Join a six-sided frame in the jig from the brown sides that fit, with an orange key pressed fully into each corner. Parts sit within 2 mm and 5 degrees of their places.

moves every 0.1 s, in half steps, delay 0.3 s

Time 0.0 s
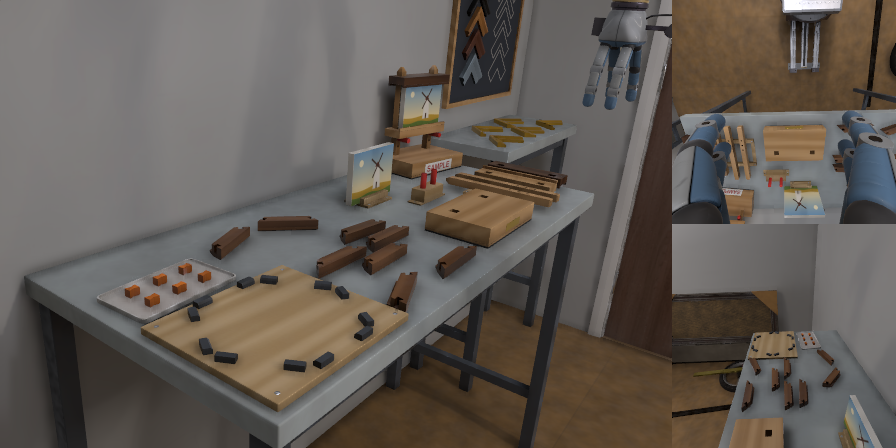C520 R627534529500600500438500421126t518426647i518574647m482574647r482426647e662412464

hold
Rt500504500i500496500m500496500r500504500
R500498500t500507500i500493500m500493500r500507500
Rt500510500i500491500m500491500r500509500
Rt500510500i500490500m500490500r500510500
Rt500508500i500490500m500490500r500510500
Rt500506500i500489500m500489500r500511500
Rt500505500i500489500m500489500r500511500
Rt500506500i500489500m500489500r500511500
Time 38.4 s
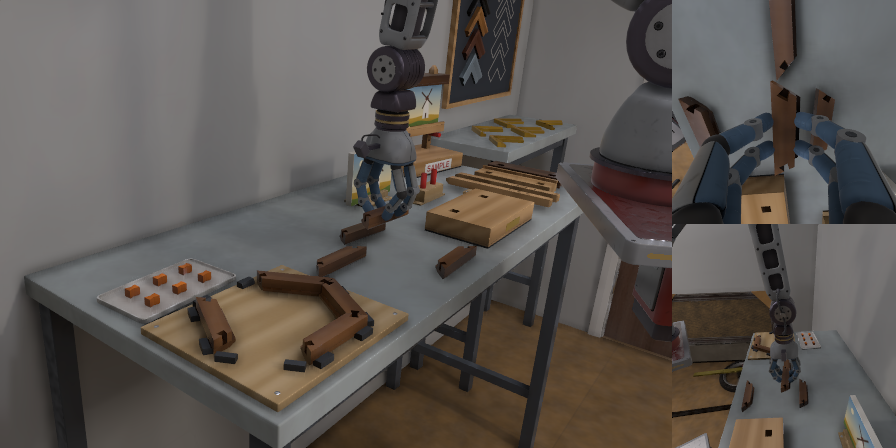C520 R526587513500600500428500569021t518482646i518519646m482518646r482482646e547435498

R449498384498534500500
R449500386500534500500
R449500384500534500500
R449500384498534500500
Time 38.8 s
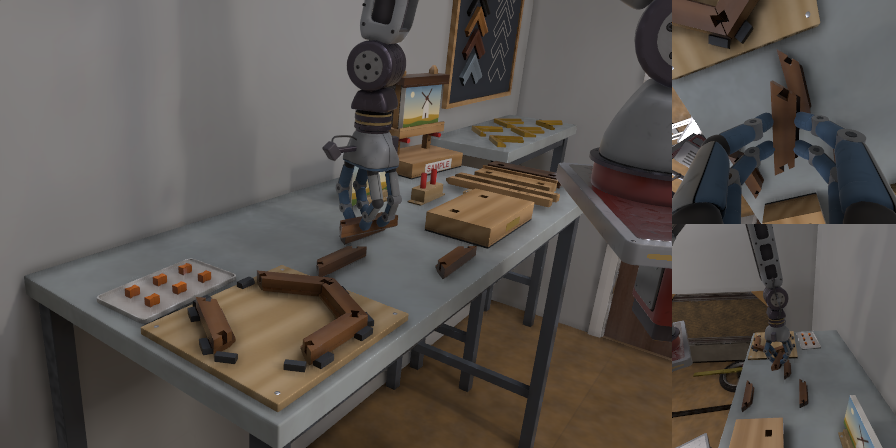C520 R515585491500600500445500584021t518482646i518519646m482518646r482482646e540431481

R449500384498534502500
R449500386500534502500
R451500387500534500500
R449500386500534500500
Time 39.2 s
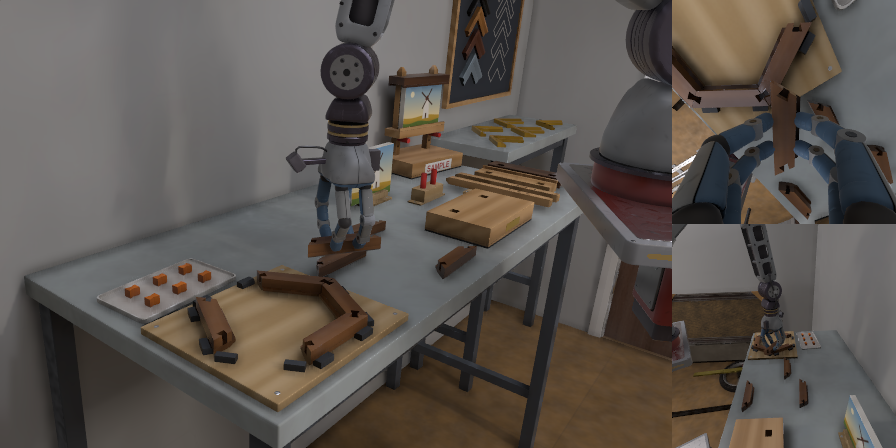C520 R504585467500600500467500594021t518482646i518519646m482518646r482482646e533432463

R449500386498534500500
R447502386498534502500
R449506388498532502500
R454514399500526500500
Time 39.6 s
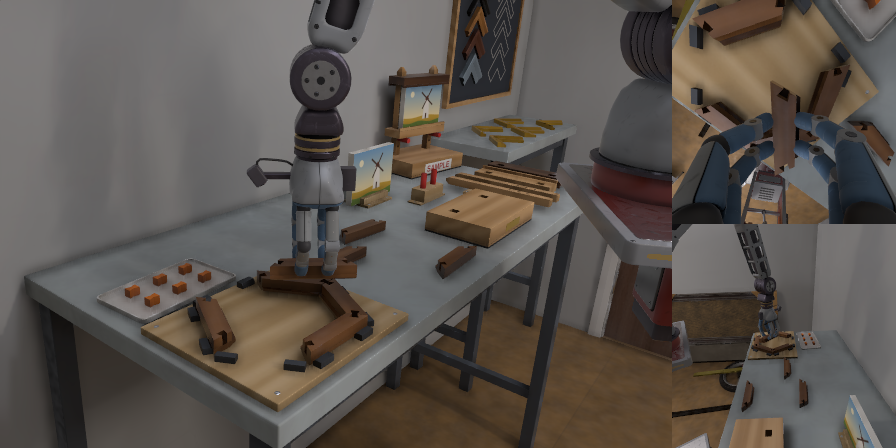C520 R494585443500600501490499600021t518482646i518519646m482518646r482482646e530434446

R463522415500518500500
R475530446
R490532473
R497522492
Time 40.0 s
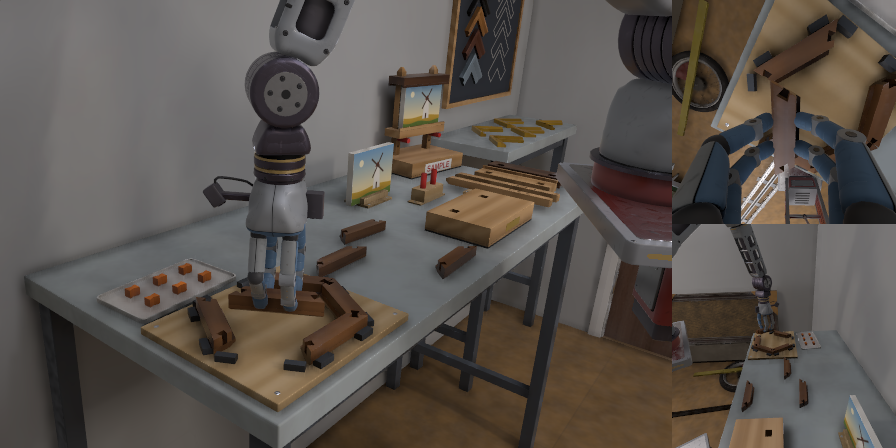C520 R483587421500600501511499599021t518482646i518519646m482518646r482482646e527440431

hold
hold
hold
R500512500498500500500
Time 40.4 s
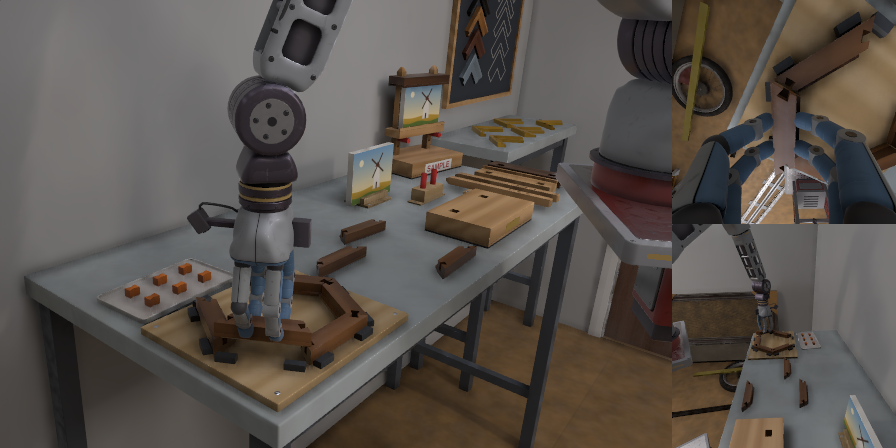C520 R481592415500600500513500599021t518482646i518519646m482518646r482482646e524446425

R498522500
R500526502
R500522502
R500520502
R500516502
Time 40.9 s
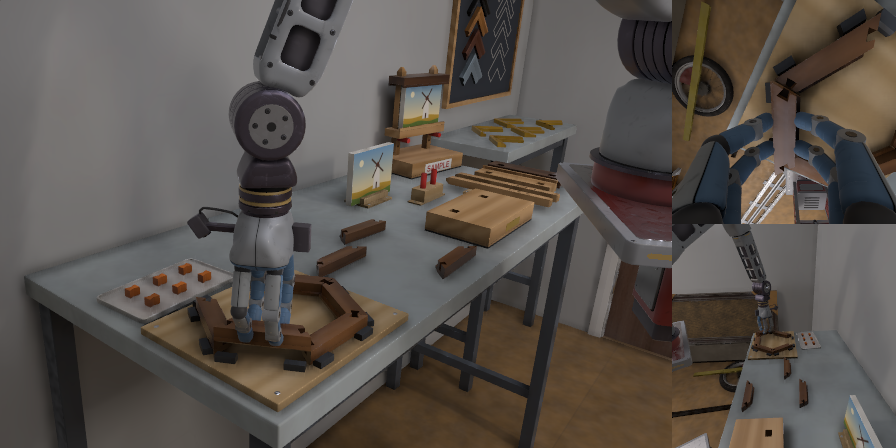C520 R481594415500600500513500599021t518482646i518519646m482518646r482482646e523447426

R500508502
hold
hold
hold
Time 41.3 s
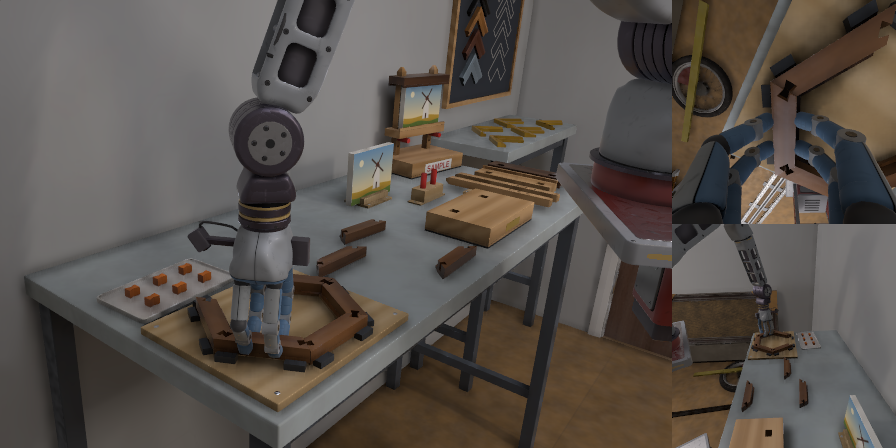C520 R481598416500600499513501599021t518482646i518519646m482518646r482482646e521450425

Rt500506498i500491497m500490497r500510497
Rt500499500i500499500m500499500r500501500
R500498500i500501500m500501500r500499500
hold
Rt500499500i500501500m500501500r500500499
Rr500499500
Rt500497500i500503500m500503500r500497500
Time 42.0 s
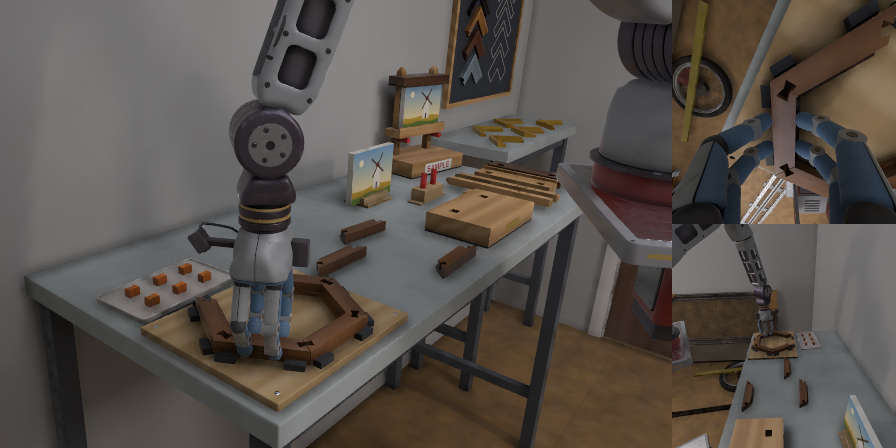C520 R481599416500600499513501599024t518480646i518521646m482520647r482480647e521451425

hold
R500498500t500499500i500501500m500501500r500499500
R502482500t500497500i500503500m500503500r500497500
R504466506i500502500
R508456527500498500500
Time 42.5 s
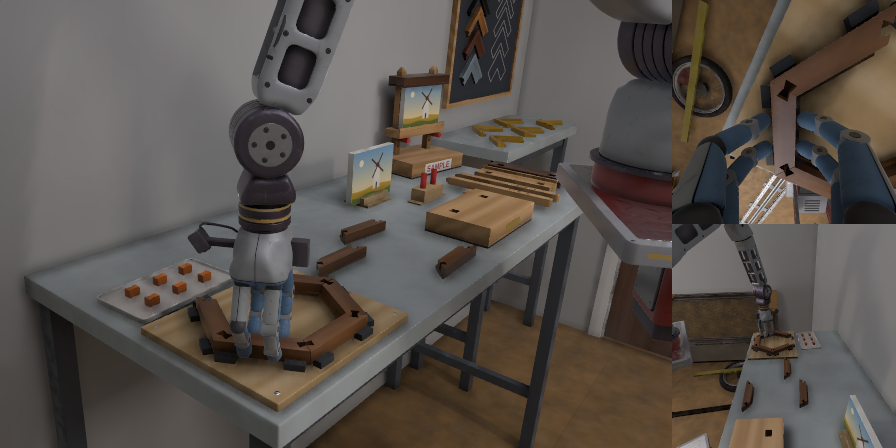C520 R481599416500600499513501599030t518478646i518523646m482523647r482477647e521451425

R515458553500492500500
R525468582500484500500
R531480604500476500500
R535492616500472500500
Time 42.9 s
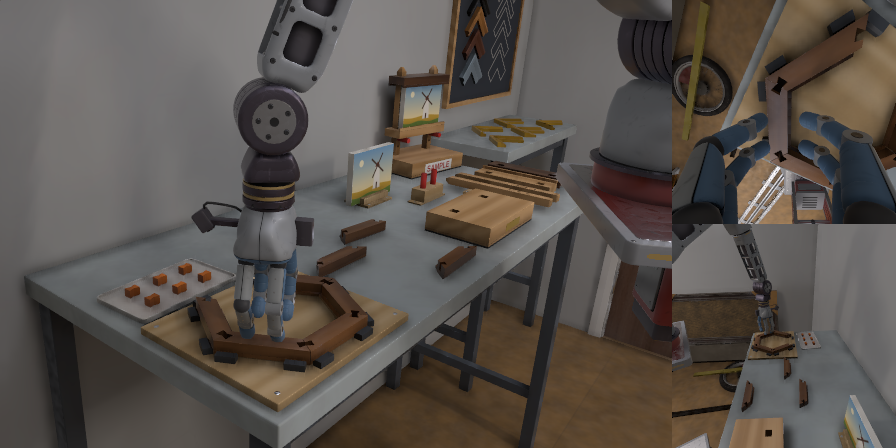C520 R482592420500600499512501599034t518475646i518525646m482525647r482475647e524446427

R537496617500470500500
R537500617500470500500
R536500619502470500500
R536500619502470498500
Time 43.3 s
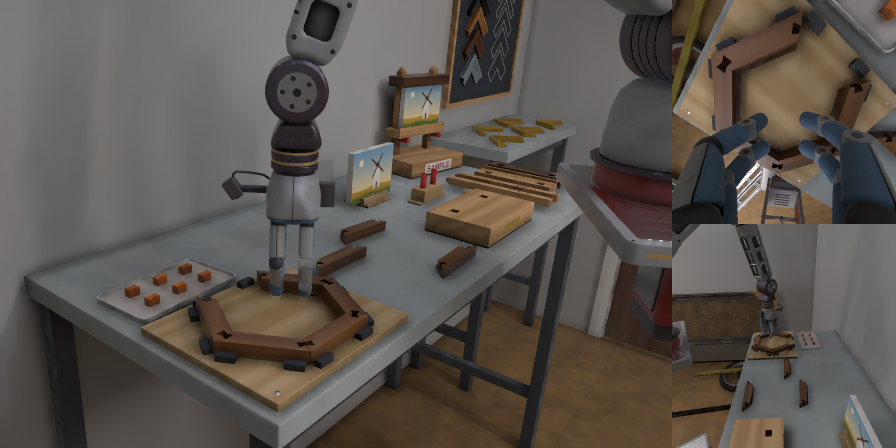C520 R489588441500600499495501600034t518475646i518525646m482525647r482475647e526439441

R536500619502470498500
R536500619500470500500
R537500617500470500500
R535500616502470500500
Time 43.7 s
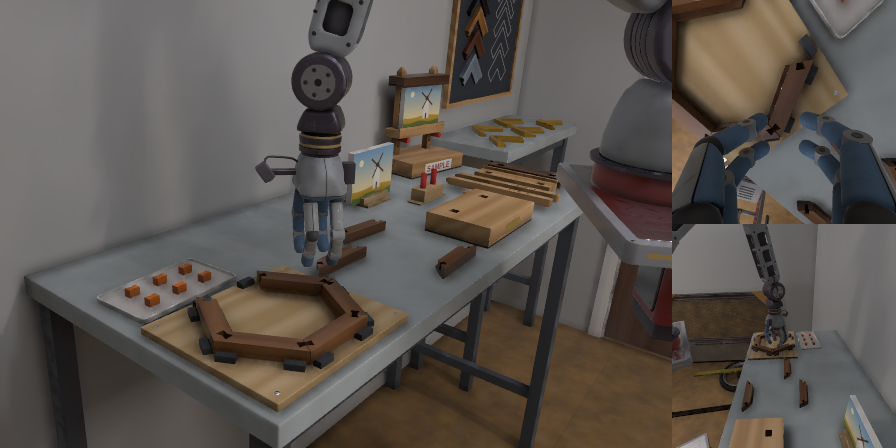C520 R497588465500600499473501596034t518475646i518525646m482525647r482475647e529436458

R534500618502470500500
R536500619502470500500
R536500619502470500500
R537504617502470500500
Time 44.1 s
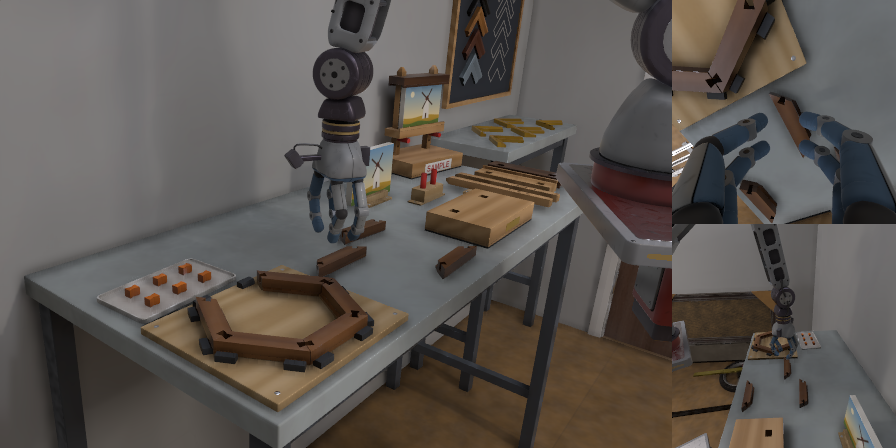C520 R505588490500600499453500588034t518475646i518525646m482525647r482475647e533436476

R535508614500472500500
R529518602500478498500
R527530584502484498500
R517536553502492500500
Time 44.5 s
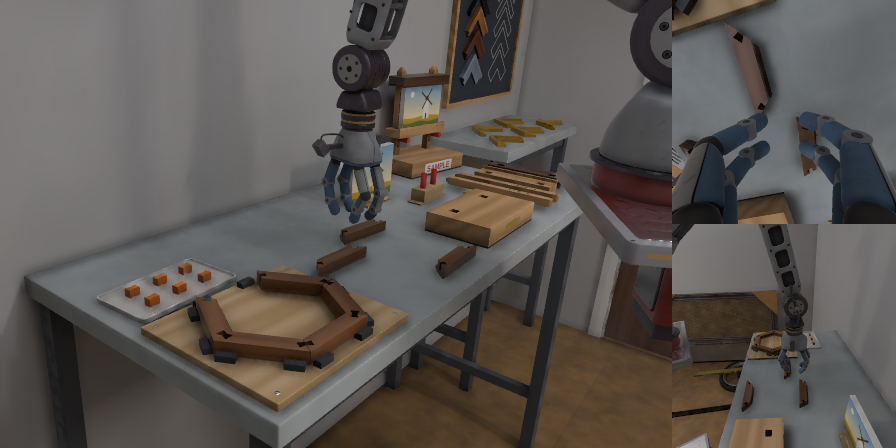C520 R512588514499600500436500577034t518475646i518525646m482525647r482475647e540437492

R508534525
R500522506
hold
R500500500
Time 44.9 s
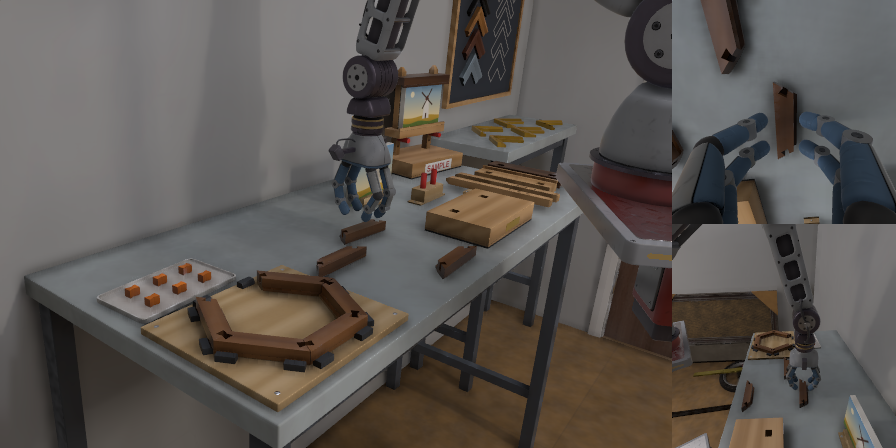C520 R517594529500600500429500570034t518475646i518525646m482525647r482475647e544443505

hold
R500502500
R502510498500498500500
R504520498t500501500i500499500m500498500r500502500
R504526498t500505500i500496500m500495500r500505500
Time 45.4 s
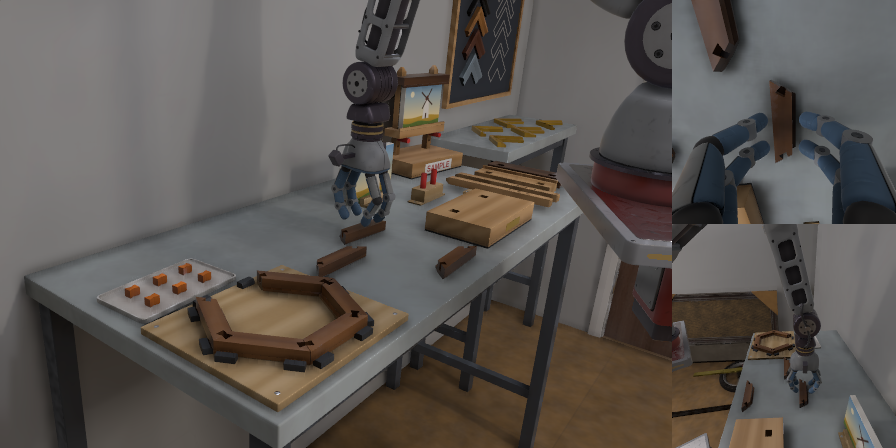C520 R517596530500600500429500570034t518475646i518525646m482525647r482475647e543445506

R500524500m500495500
R500514500t500505500i500496500m500495500r500505500
Rt500505500i500496500m500495500r500505500
R500500500t500505500i500496500m500495500r500505500
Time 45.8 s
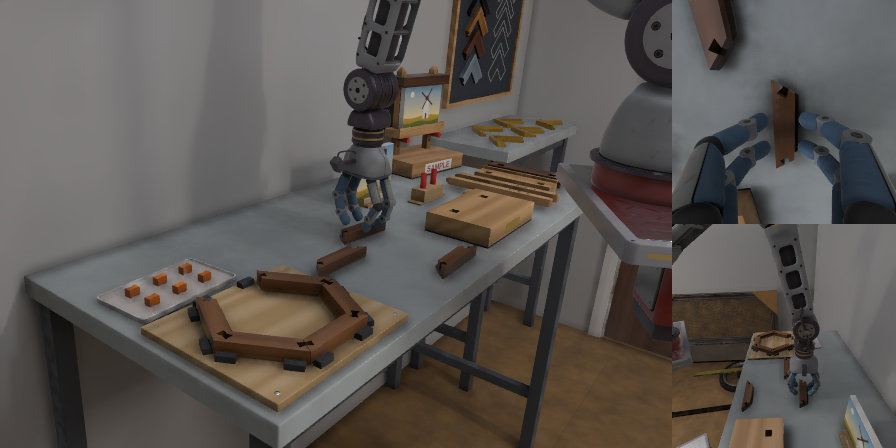C520 R518600530500600500428500570032t518476646i518524646m482524647r482476647e542448507

Rt500502499i500497499m500496499r500503499
R500498500t500506498i500490497m500489496r500511496
R500480500t500512495i500482493m500481492r500518492
R498458496500496500500t500514494i500480492m500479491r500520491
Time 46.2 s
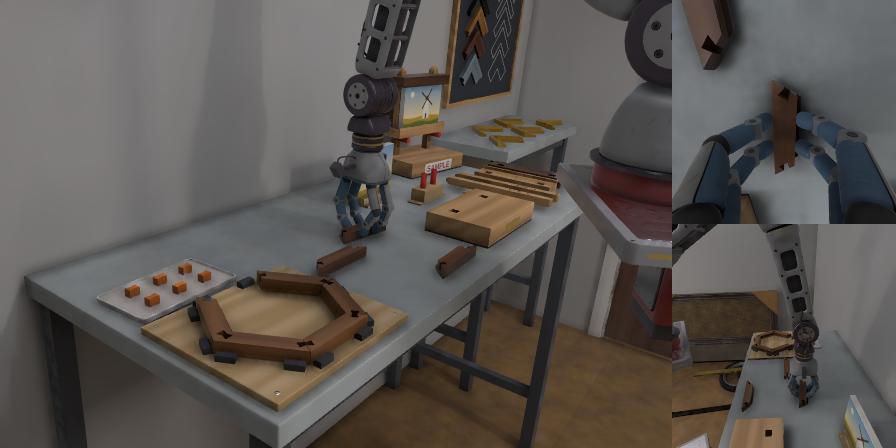C520 R518602530500600500428500570023t518482647i518521647m482520647r482481647e541450508

R491440485500480500500i500481493m500480492r500520492
R480438471500464500500
R471448458500446500500t500512495
R467464452500434498500
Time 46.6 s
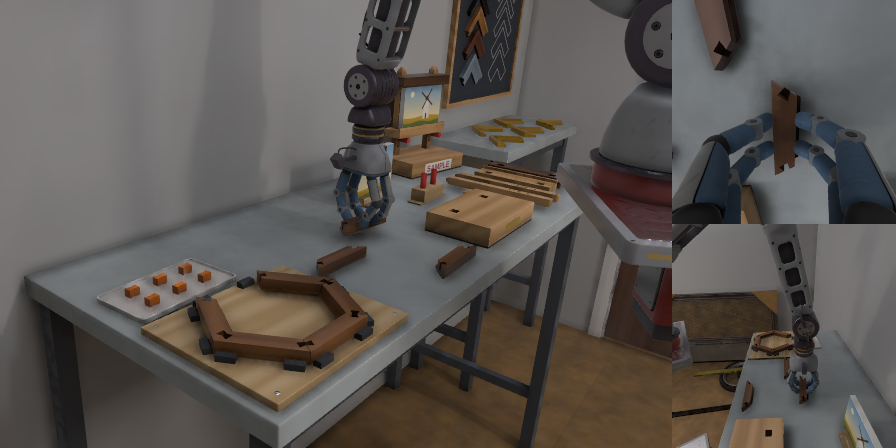C520 R518596529500600500427500568020t518483646i518519646m482518646r482482646e543446506

R465480448500428498500
R463488446498428500500
R462494443498428500500
R462496443500428500500
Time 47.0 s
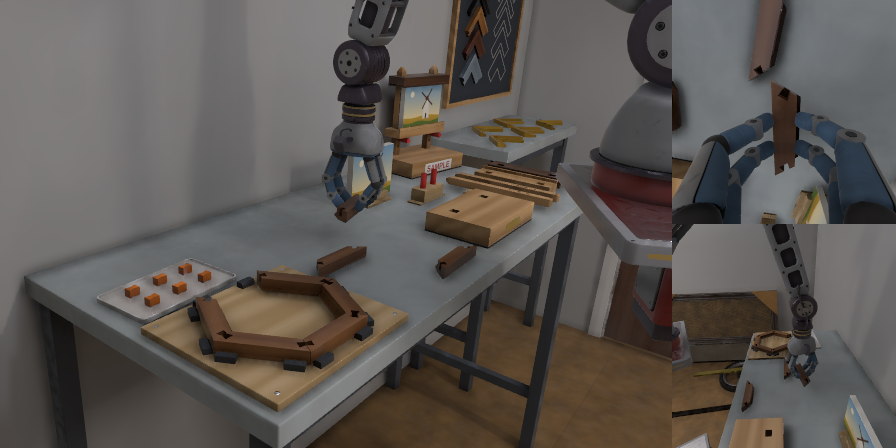C520 R511586520500600501406500533020t518483646i518519646m482518646r482482646e543438497

R462498443500428500500
R464500444500428500500
R464500444498428500500
R464500444498428500500
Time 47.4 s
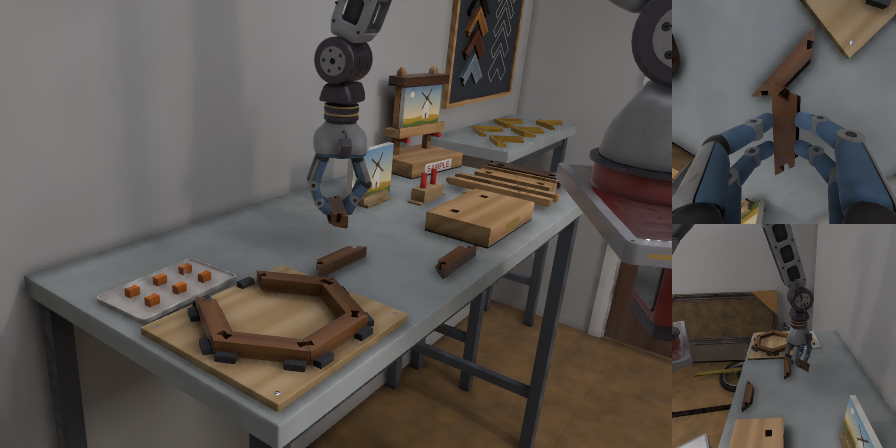C520 R504585509500600500402501482020t518483646i518519646m482518646r482482646e539437489

R462500443500428500500
R462500443500428500500
R462500443500428500500
R464500444500428500500
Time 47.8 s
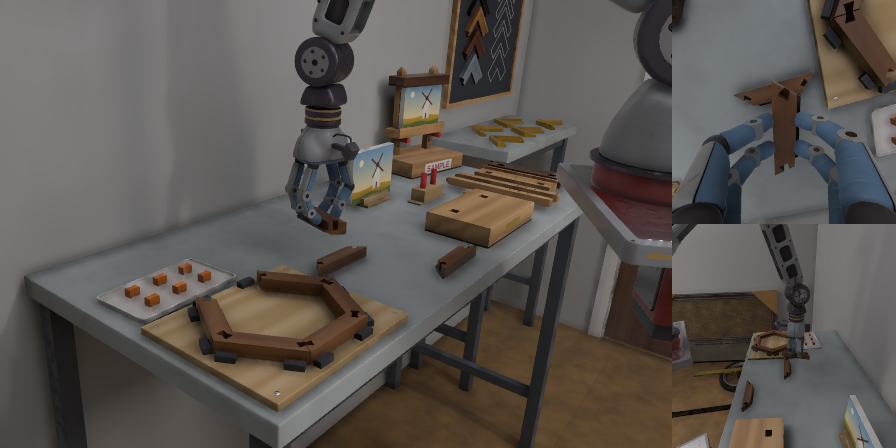C520 R496585497501600500424501435020t518483646i518519646m482518646r482482646e534437481

R462500443500428500500
R464500444498428500500
R462500443498428502500
R462500443500428502500
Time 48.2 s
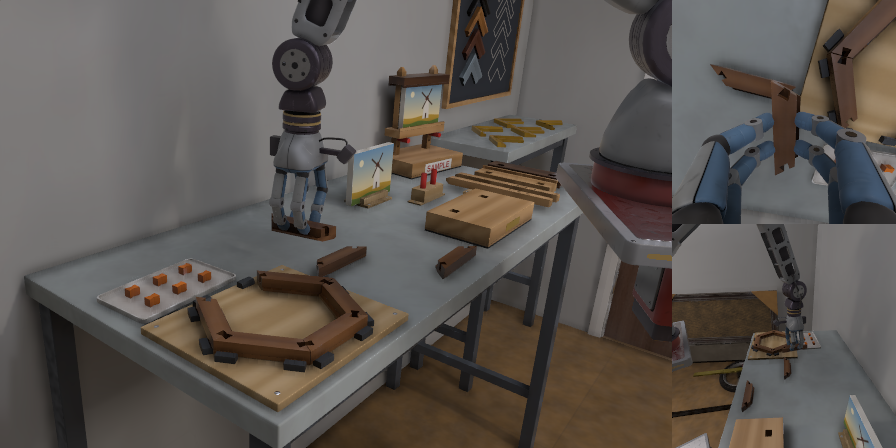C520 R487585484501600501472501404020t518483646i518519646m482518646r482482646e529439470

R464500444500428500500
R464502444500428500500
R464502444500428500500
R462504443500430500500
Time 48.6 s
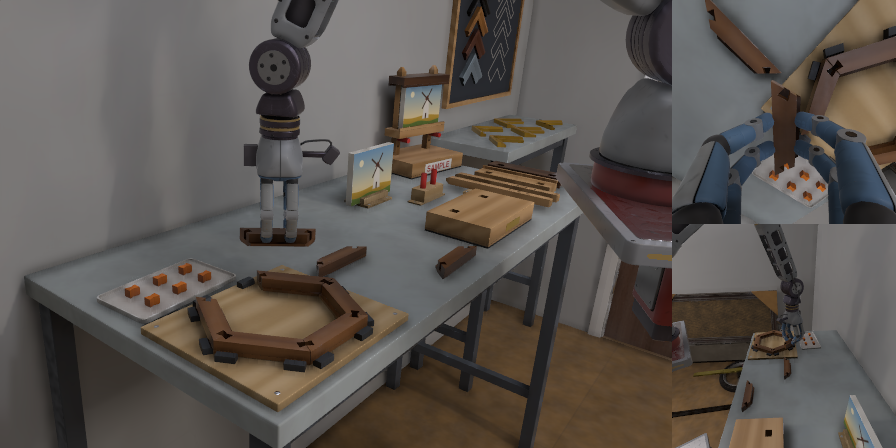C520 R480585473500600501517501402020t518483646i518519646m482518646r482482646e527440464

R458510439500434502500
R460520439500442502500
R469528452500462500500
R482530475500484500500
